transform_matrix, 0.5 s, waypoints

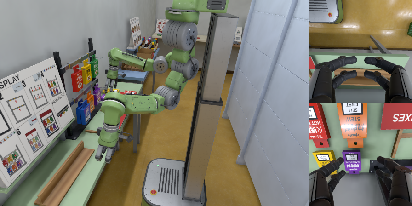R 527 -184 106, 15 1 -99, -2 100 0, 79, tips 18 -48 146, 18 47 147, -18 47 147, -18 -48 147. L 322 482 112, 17 0 -99, 0 100 0, 15, tips 18 15 130, 18 -15 131, -18 -15 131, -18 16 131. Base. Camera 75 1075 698, 9 -88 -47, -99 -14 6
right matrix: -0.988 -0.018 0.153 0.527 -0.017 1.000 0.008 -0.184 -0.153 0.005 -0.988 0.106; gripper: 0.079; thumb: 0.018 -0.048 0.146; index: 0.018 0.047 0.147; middle: -0.018 0.047 0.147; ring: -0.018 -0.048 0.147
left matrix: -0.985 0.002 0.171 0.322 0.002 1.000 0.000 0.482 -0.171 0.000 -0.985 0.112; gripper: 0.015; thumb: 0.018 0.015 0.130; index: 0.018 -0.015 0.131; middle: -0.018 -0.015 0.131; ring: -0.018 0.016 0.131
base: 0.000 0.000 0.000

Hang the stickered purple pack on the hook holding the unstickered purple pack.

right matrix: -1.000 -0.019 0.001 0.572 -0.019 1.000 0.003 -0.217 -0.001 0.003 -1.000 0.086; thumb: 0.018 -0.048 0.147; ring: -0.018 -0.047 0.147
left gripper: 0.014
